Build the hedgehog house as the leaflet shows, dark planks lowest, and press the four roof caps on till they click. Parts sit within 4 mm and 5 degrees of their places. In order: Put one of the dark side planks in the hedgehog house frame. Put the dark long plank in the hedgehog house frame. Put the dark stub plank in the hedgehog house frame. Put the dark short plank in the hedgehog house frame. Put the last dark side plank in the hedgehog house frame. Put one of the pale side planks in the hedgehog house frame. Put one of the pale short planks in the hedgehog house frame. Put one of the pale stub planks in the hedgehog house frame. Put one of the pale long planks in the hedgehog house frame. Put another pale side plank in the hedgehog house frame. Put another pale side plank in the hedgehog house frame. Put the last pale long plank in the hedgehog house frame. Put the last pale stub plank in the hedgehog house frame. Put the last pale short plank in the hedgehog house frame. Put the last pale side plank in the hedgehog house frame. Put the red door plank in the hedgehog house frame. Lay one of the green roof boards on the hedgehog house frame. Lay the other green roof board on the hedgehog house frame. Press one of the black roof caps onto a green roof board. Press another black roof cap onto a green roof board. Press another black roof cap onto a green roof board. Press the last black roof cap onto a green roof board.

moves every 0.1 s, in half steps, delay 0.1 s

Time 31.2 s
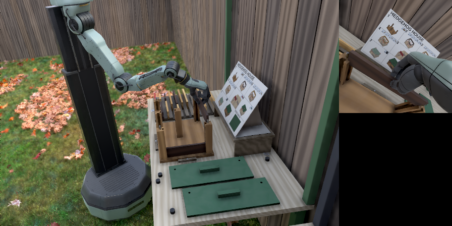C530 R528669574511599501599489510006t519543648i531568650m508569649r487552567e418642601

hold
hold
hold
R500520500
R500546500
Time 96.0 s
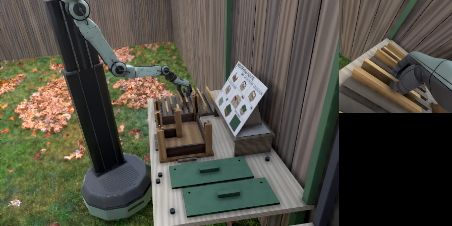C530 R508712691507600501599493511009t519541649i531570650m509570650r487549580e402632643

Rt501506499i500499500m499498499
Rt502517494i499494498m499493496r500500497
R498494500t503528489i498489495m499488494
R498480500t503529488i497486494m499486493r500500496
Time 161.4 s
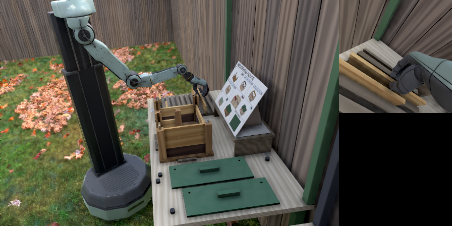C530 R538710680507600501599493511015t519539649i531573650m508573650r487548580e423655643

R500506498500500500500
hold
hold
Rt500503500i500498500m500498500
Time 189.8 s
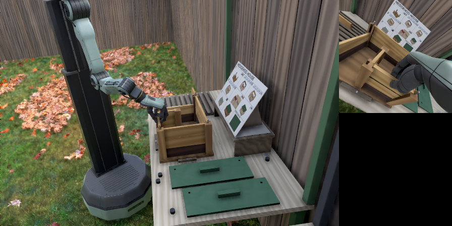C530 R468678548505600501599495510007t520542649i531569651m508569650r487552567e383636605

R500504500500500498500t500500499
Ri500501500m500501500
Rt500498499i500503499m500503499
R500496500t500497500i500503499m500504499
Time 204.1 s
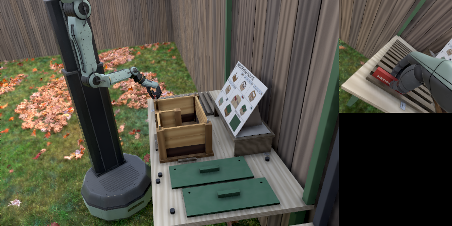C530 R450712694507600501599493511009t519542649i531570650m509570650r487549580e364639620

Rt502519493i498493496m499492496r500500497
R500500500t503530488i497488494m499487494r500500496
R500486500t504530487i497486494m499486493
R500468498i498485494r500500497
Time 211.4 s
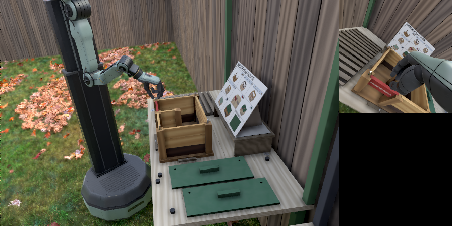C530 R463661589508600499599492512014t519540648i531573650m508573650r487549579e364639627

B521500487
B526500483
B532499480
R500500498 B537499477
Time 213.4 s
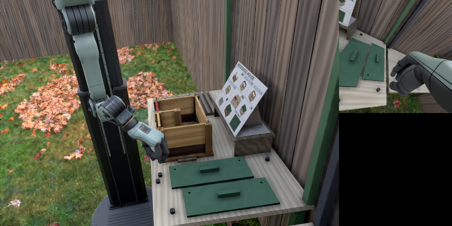C530 R472662444506600496594493465014t519540648i531573650m508573650r487549579e401639527

B549498471
B545498474
B541499477
B536499480
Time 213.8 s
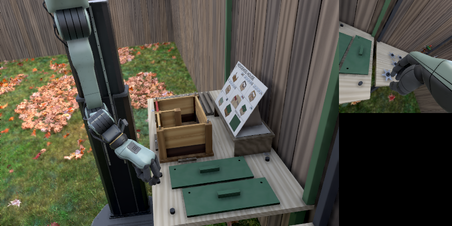C530 R465662414506600495590493456014t519540648i531573650m508573650r487549579e403639500

B530499481
R501498504 B524499485
B519499490
B513499493
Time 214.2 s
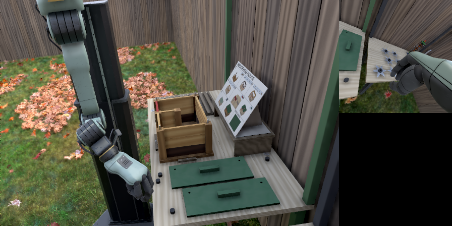C530 R461662401506600495588493452014t519540648i531573650m508573650r487549579e403639491

B507499495
B502499498
B500499504
B500499512
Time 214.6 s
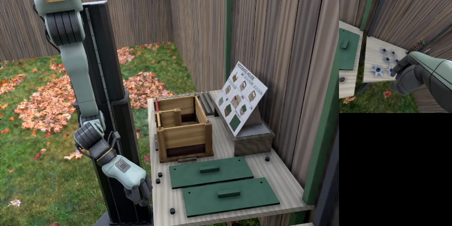C530 R461662399506600495587492452014t519540648i531573650m508573650r487549579e403639487

B500499520
B500499528
B500499535
R502500502 B500499542
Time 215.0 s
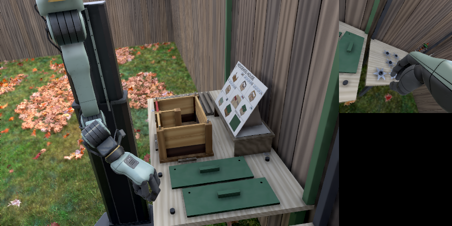C530 R468662403506600495591492458014t519540648i531573650m508573650r487549579e404639487

B500499547
B500499552
B500499557
B501499561
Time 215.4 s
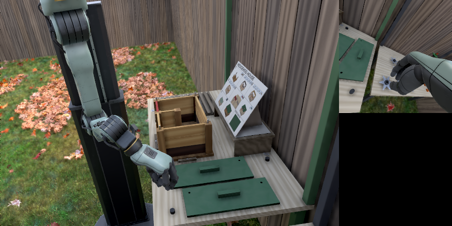C530 R485662416507600496596492475014t519540648i531573650m508573650r487549579e407639487

B501499563
B500499565
B500499566
B501499564
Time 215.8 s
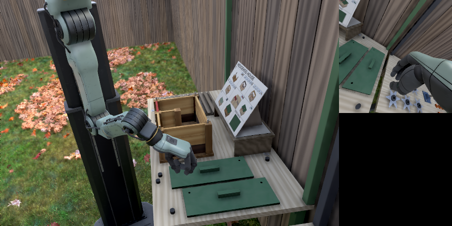C530 R500662434507600498600493495014t519540648i531573650m508573650r487549579e410639488

B501499564
B501499563
B501499560
B501499556
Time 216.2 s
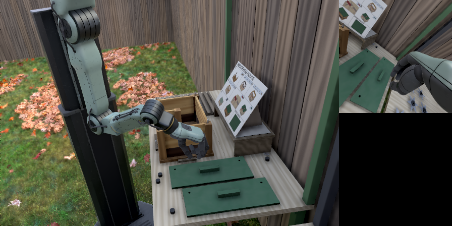C530 R512662454508600499599493514014t519540648i531573650m508573650r487549579e412639490

B501499552
B501499548
B501499542
B500499535
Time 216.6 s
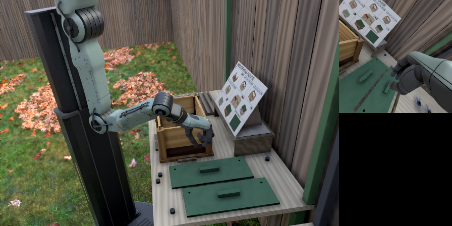C530 R517662469508600500596493527014t519540648i531573650m508573650r487549579e414639491

B500499528
B501499520
B501499513
R501500496 B501499507
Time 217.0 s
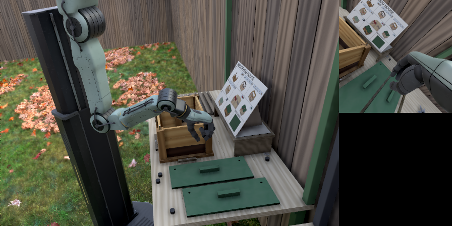C530 R520662479508600501593493535014t519540648i531573650m508573650r487549579e415639492

hold
hold
hold
R501514504500490500500t500496500i500503500m500503500 B500500500
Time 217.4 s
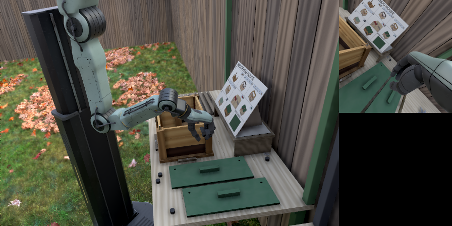C530 R520662479508600501593492536014t519540648i531573650m508573650r487549579e415639492

R505528509500478502500t500493500i500506500m500507500
R509538511500470502500t500490500i500509500m500509500
R510546514500466502500
R510550516500464502500
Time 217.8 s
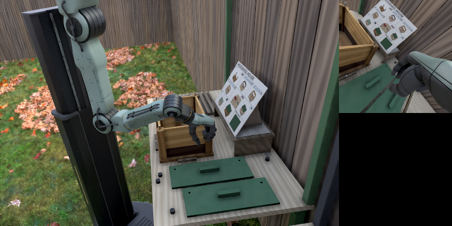C530 R522670481506600502583494555032t519531648i531581650m508582650r487549579e419639490

R508550515500462502500
R508548515500464502500
R510548516500464502500
R510548516500462500500
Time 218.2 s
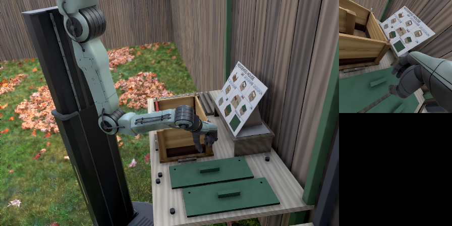C530 R523680485504600503567496574034t519529648i531583650m508582650r487549579e425639488

R510548516498462500500
R510548516498464502500
R510548516500464502500
R508548515500464502500
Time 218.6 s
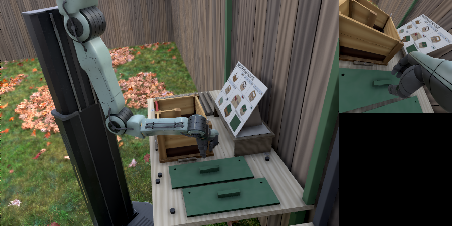C530 R526692489502600503539497592034t519529648i531583650m508582650r487549579e436638484

R508548515498464502500
R510548516498464500500
R510550516498464500500
R508552515498464500500
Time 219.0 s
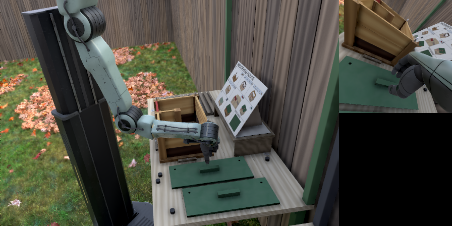C530 R528704492500600501512499599034t519529648i531583650m508582650r487549579e447635483

R508554515498464500500
R507558511498474500500
R505558509500484500500
R501546504500492500500
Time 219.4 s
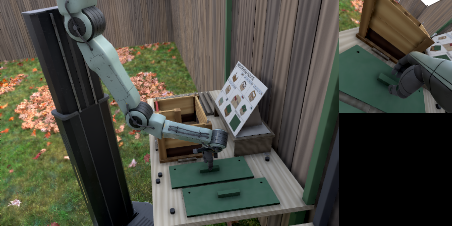C530 R529717495500600500491499600034t519529648i531583650m508582650r487549579e458631482

R500530500
R500514500
R500504500
hold
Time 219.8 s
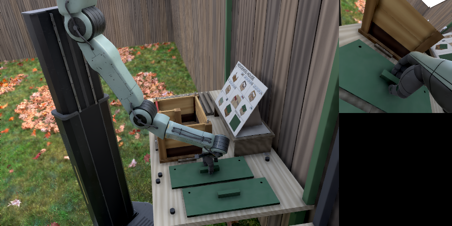C530 R529721495500600500490500599034t519529648i531583650m508582650r487549579e461630481

R500500500500498500500
hold
hold
Rt500501500i500498500m500498500
Rt500504500i500495500m500495500
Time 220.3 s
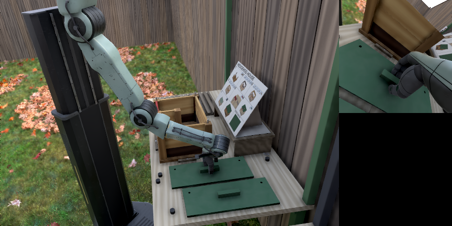C530 R529721495500600500489500599034t519529648i531583650m508582650r487549579e461630481

Rm500495500
R500502500t500504500i500495500m500495500
Rt500503501i500495500m500495500
Rt500503501i500495500m500495500
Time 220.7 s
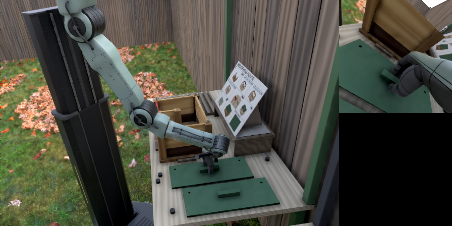C530 R529722495500600500489500599024t519534648i531577650m508576650r487549579e461630481

Rt500504500i499495500m500495500
Rt500506500i499499500m500500499
Rt501507498i499496499m500497498
R500500498t502518495i499491497m500491496r500500497
Rt503528490i498485495m499485494
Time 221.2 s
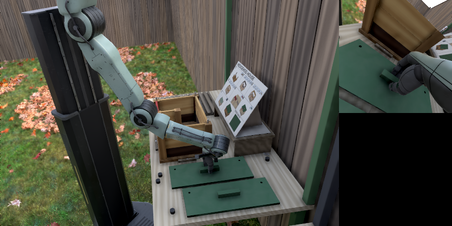C530 R529722495500600500489500599018t519537649i531574650m508574650r487549579e461630481

Rt503530488i497484494m499485493r500500496
Rt503530488i497484494m499484493r500500497
Rr500500497
R500498500r500500497
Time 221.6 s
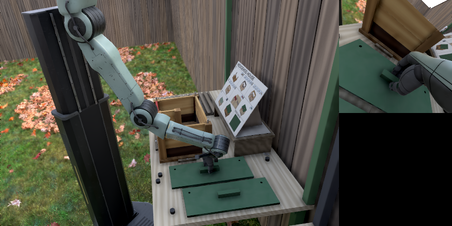C530 R529722495500600500489500599016t519538648i530573650m508573650r487549575e461630481

R500488500r500500497e496492501
R500472500r500501497e496476501
R500462500r500501497e498464502
R500462500e498464502
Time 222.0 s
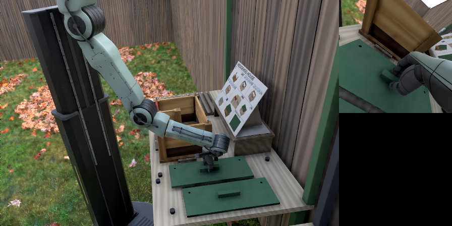C530 R529718495500600500489500599016t519538648i530573650m508573650r487549571e461626481

R500476500r500501497e500476500
hold
hold
R500496500t503530489r499501499
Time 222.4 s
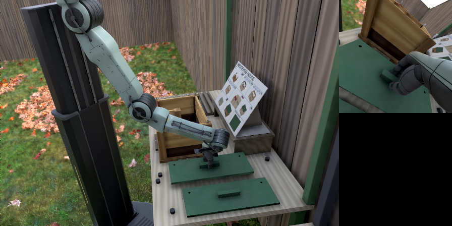C530 R529714495500600500489500599016t519538648i530573650m508573650r487550568e461622481

hold
hold
R500480502500502500500
R499460506500504500500
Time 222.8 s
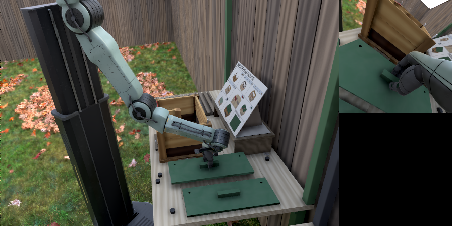C530 R529714495500600500489500599016t519538649i530573650m508573650r486551567e460623481

R499440510500506500500
R496422512500506500500
R496406514500508500500
R498398516500510500500
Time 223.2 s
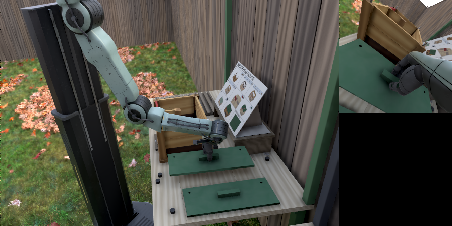C530 R529701497500600500493500600016t519538649i530573650m508573650r486551567e454626483

R498394516500508500500
R498394516500508502500
R498394516500510502500
R497394520502512500500
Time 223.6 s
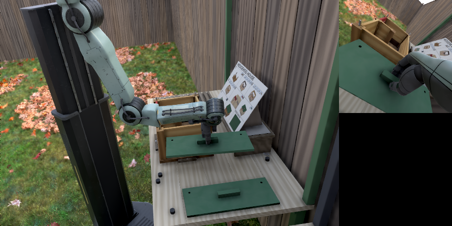C530 R528678500500600500500500600016t519538649i530573650m508573650r486551567e449627485

R496400530502518500500
R494412542500524502500
R490440555500530502500
R489466563502534500500
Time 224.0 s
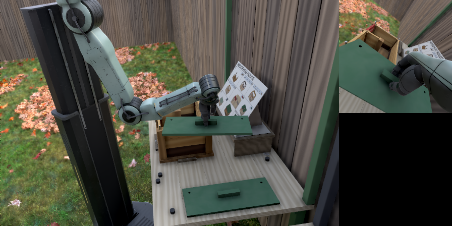C530 R527655508500600499517501599016t519538649i530573650m508573650r486551567e446628487

R489484563502536500500
R489496563500538500500
R489502563500538498500
R489504563502536498500
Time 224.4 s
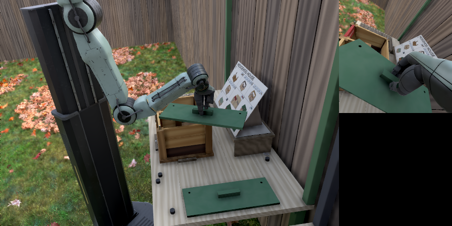C530 R525652523499600499544501590016t519538649i530573650m508573650r486551567e437630491

R487504563502536498500
R487504563500538498500
R489504563500538500500
R489504563502536500500
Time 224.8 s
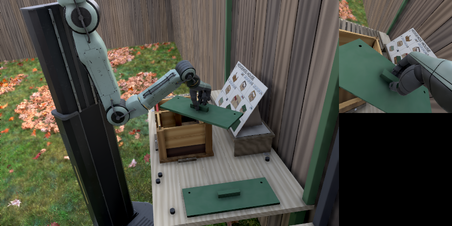C530 R522654537500600500568500574016t519538649i530573650m508573650r486551567e429631493

R489504563502536498500
R489504563500536498500
R489504563500536498500
R489504565500536498500
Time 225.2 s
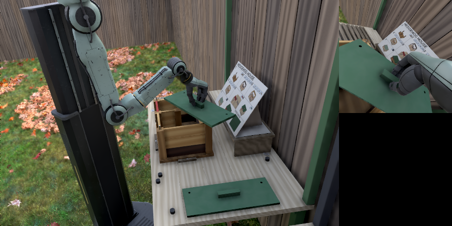C530 R520655551500600500586500552016t519538649i530573650m508573650r486551567e427631494

R489504565502538500500
R490506561502536500500
R490512557500532500500
R489520549500528500500
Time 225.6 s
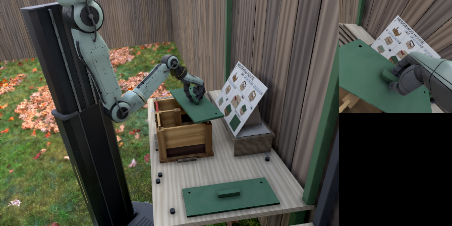C530 R518657566500600500597500526016t519538649i530573650m508573650r486551567e430631500

R493526537500522500500
R495526524500514500500
R499514510502506500500
R500502502502502500500
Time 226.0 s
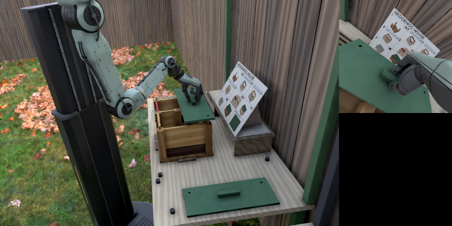C530 R516663573500600499599500511016t519538649i530573650m508573650r486551567e432630504

hold
hold
hold
hold
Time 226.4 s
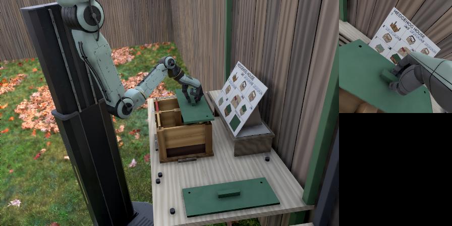C530 R516663573500600500599500511016t519538649i530573650m508573650r486551567e432630504

R500502498
R500506498500500498500
R500508498
R498508500
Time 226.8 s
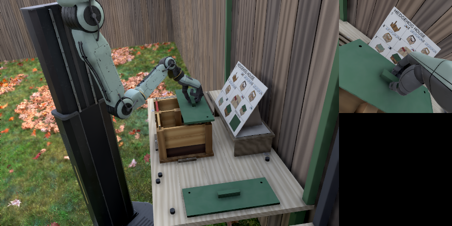C530 R516665573501600500599499511016t519538649i530573650m508573650r486551567e431630503

R498508500
R500508500
R500508500
R500508500
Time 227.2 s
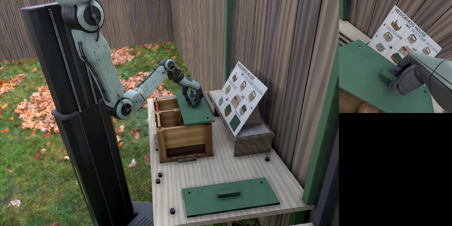C530 R516667573501600500599499511016t519538649i530573650m508573650r486551567e431630503

R498508500
R498508500
R500508500
R500508498
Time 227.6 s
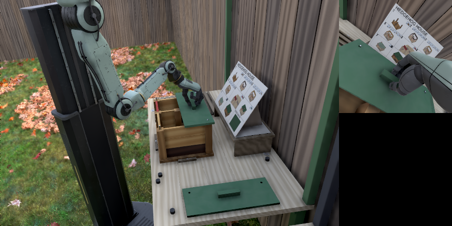C530 R516669573501600500599499511016t519538649i530573650m508573650r486551567e430630502

R500504498
R498502500
R498500500
hold
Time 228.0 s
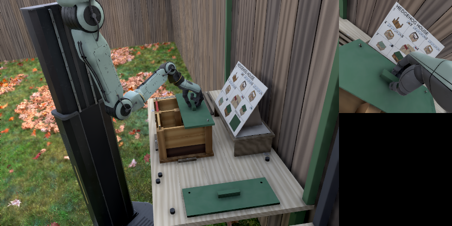C530 R516671573501600500599499511016t519538649i530573650m508573650r486551567e430631502

hold
R500502500t501515496i499492498m499492497
R500500500t500501500i500500501m500499500
Rt500499500i500501500m500501500
hold
Rt500500499i500501499m500501499
R498498500m500501500
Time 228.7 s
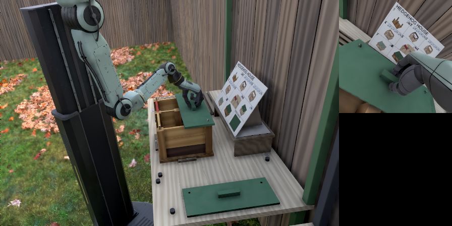C530 R516671573501600500599499511020t519535649i531574650m508574650r486551567e430631502

R500480498t500496500i500505500m500505500r500500501
R501460494t500492500i500509500m500509500r500498506
R506448473500510500500t500494500r501497508
R513446447500520500500i500504500m500504500r501497508
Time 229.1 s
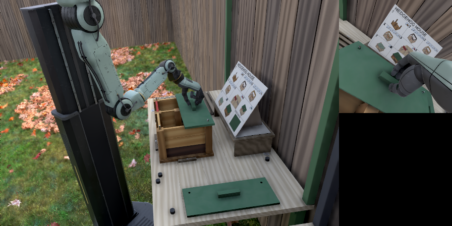C530 R516666573501600500599499511028t519532649i531579650m508579650r486551569e430630502

R521466424498528500500t501500500r501499506
R523490408498534502500i500499500m500499500r500500504
R524504402500538502500r500500503
R526510403500538500500r500500502
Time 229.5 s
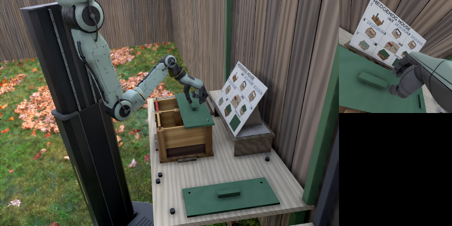C530 R521659554501600500599499487035t520529648i531583650m508583650r487548578e429631499

R526512403498538500500
R524514400498538500500
R524516400498538500500
R524518400498538500500
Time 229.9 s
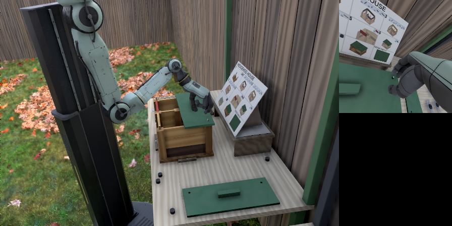C530 R526661532500600501591500459034t520529648i531583650m508583650r487548580e428631495

R526528403498538500500
R525540405498536500500
R523552408498534500500
R521560410498534500500
